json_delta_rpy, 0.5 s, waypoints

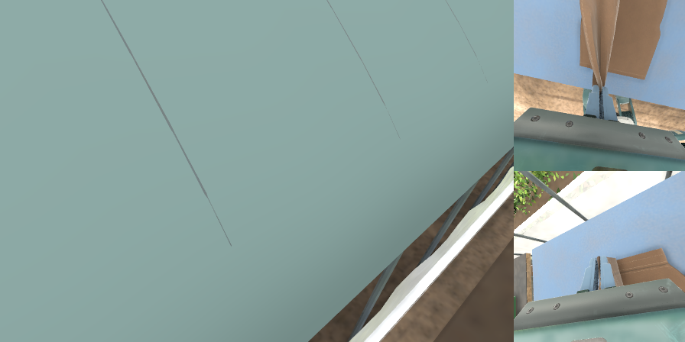R 736 -184 139, 65 -1 -76, -41 -85 -34, 6. L 321 -34 235, 2 3 -100, -44 -90 -4, 4. Base. Camera 811 -1339 1065, -30 69 -66, 91 42 2

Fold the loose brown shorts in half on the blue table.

{"right": {"position": {"x": 8.9, "y": 18.0, "z": 12.3}, "rotation": {"roll": -0.1, "pitch": -0.1, "yaw": 0.0}, "grip": 0.07}, "left": {"position": {"x": 12.5, "y": 28.0, "z": 17.8}, "rotation": {"roll": 2.6, "pitch": -1.1, "yaw": 0.0}, "grip": 0.00}, "base": {"forward": 0.1, "left": 0.0, "turn_left": 0.0}}
